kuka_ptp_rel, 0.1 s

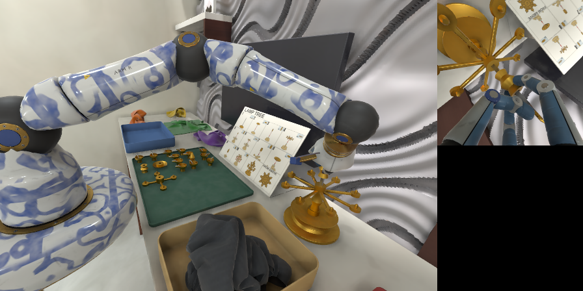R joints 3 64 -53 70 99 76 -106, 716 -182 997, 60 41 -69, 57 39 73, 26, tips 0 28 103, 15 5 145, -17 7 147. Torso joints 575. Base. Camera 203 -461 1255, 46 80 -39, 88 -48 4

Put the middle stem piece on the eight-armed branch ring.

PTP_REL {A1 0.16, A2 0.45, A3 0.44, A4 0.15, A5 0.30, A6 -0.34, A7 -0.64}
GRIP(10.8)
